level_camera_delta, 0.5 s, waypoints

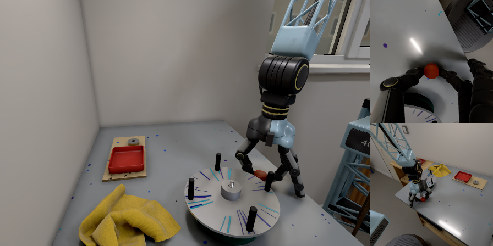R 226 338 456, -1 100 0, 92 1 -40, 32, tips 0 -29 176, 30 95 177, 0 26 178, -30 98 176. Camera 361, 1 38 92, 100 -3 0

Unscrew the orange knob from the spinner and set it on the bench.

R499473499500499500519t500489500i500516491m500512500r500514492
